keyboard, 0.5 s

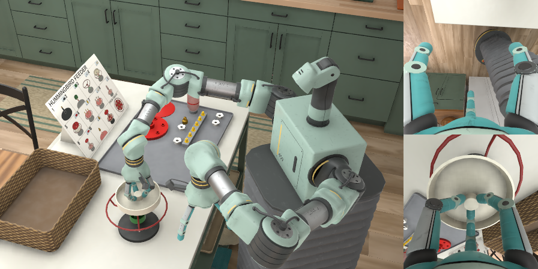R -207 1205 1168, 0 100 0, -100 0 5, 24, tips 0 -20 146, 18 10 145, -17 10 146. L 12 1038 907, 0 100 0, -28 0 96, 142, tips 0 82 147, 71 -41 147, -71 -41 147. Base. Camera 1362, 1 63 78, 100 -1 0

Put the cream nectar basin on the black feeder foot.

R> a2 f17 s4 q1 x14
